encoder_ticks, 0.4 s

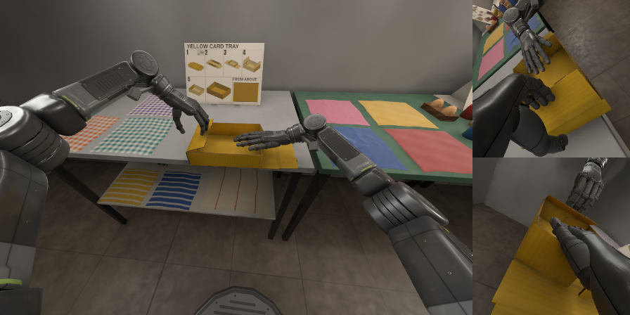R joints 77 20 -58 52 121 -74 -67, 594 -19 835, -15 46 -87, 5 89 46, 28, tips 57 103 75, 26 140 101, 4 153 102, -18 145 97, -40 123 85. L joints 109 37 -95 56 131 -82 -70, 606 220 936, 0 0 -100, -2 100 0, 57, tips 15 -11 124, 21 -83 125, 4 -83 125, -13 -84 122, -27 -85 109. Torso joints 183. Base. Head 6 36. Camera 162 10 1267, 70 9 -71, 10 -99 -2
2920,2270,1389,2645,3425,1207,1283,28,57,103,75,26,140,101,4,153,102,-18,145,97,-40,123,85,3293,2470,971,2687,3536,1110,1248,57,15,-11,124,21,-83,125,4,-83,125,-13,-84,122,-27,-85,109,183,0,0,2048,2117,2457

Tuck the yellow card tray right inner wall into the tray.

2918,2267,1389,2635,3426,1204,1279,29,55,104,75,26,144,97,4,153,102,-18,145,97,-40,123,85,3275,2472,972,2695,3527,1125,1244,58,15,-11,124,22,-84,125,4,-84,126,-13,-85,122,-27,-85,109,183,0,0,2048,2117,2457
